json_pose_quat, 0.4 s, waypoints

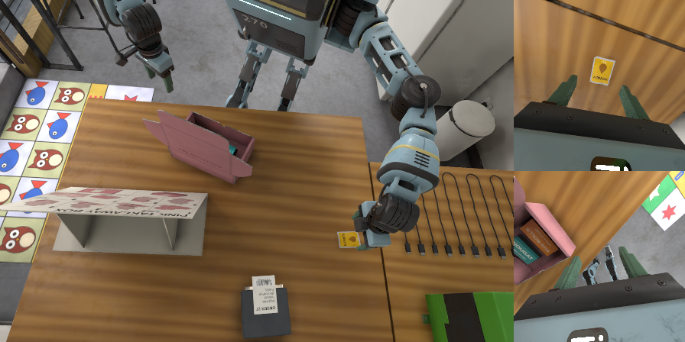R 470 -205 167, 0 -1 -100, -27 -96 1, 69. L 617 520 84, -1 0 -100, 89 45 -1, 78. Base. Camera 933 274 889, -40 -11 -91, -42 90 8
{"right": {"position": [0.470, -0.205, 0.167], "rotation": [0.004, 0.991, -0.134, 0.001], "gripper": 0.069}, "left": {"position": [0.617, 0.520, 0.084], "rotation": [0.004, -0.525, -0.851, 0.005], "gripper": 0.078}, "base": [0.000, 0.000, 0.000]}

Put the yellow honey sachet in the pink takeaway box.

{"right": {"position": [0.470, -0.206, 0.166], "rotation": [0.008, 0.991, -0.131, 0.000]}, "left": {"position": [0.619, 0.525, 0.072], "rotation": [0.004, -0.518, -0.855, -0.001]}, "base": [0.001, 0.000, 0.000]}
